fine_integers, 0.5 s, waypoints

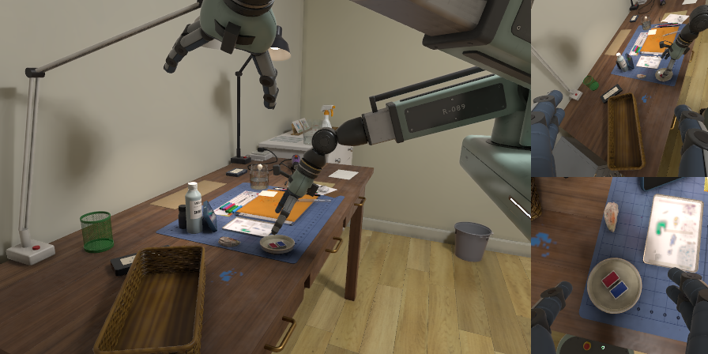R 595 -135 86, 45 5 -89, 11 -99 0, 113, tips 0 -65 146, 12 64 147, -12 64 147. L 588 251 453, 47 -65 -60, -88 -28 -38, 126, tips 0 75 145, 12 -74 147, -12 -74 147. Camera 377 754 462, 27 -92 -27, -96 -28 1
59504,-13515,8622,-30240,-1723,-7238,11275,0,-6549,14558,1151,6436,14670,-1152,6436,14670,58796,25099,45347,19866,-17524,12891,12610,0,7516,14544,1152,-7410,14652,-1151,-7410,14652

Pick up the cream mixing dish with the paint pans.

59356,-13099,1605,-30256,-1788,-7120,11342,0,-6581,14551,1152,6475,14661,-1151,6475,14661,58763,25114,45360,19862,-17525,12890,12610,0,7515,14543,1152,-7410,14652,-1151,-7410,14652
